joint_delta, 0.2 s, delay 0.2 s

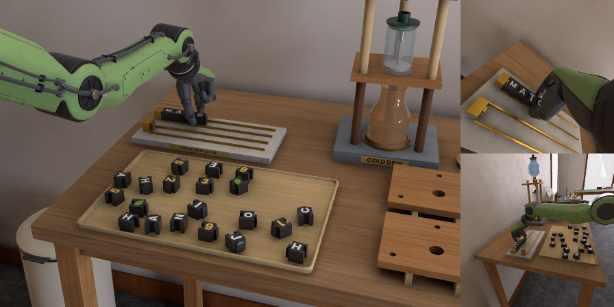R joints 50 -2 42 -55 -12, 736 -129 35, 2 -10 -100, 98 20 0, 18, tips 15 24 124, 15 70 125, 6 43 73, -10 41 65. Torso joints 682. Base. Camera -246 -778 596, 76 44 -49, 50 -87 0

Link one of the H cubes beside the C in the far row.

R480505587433504503t500497500i500503500m500500501r500500500 B500500500
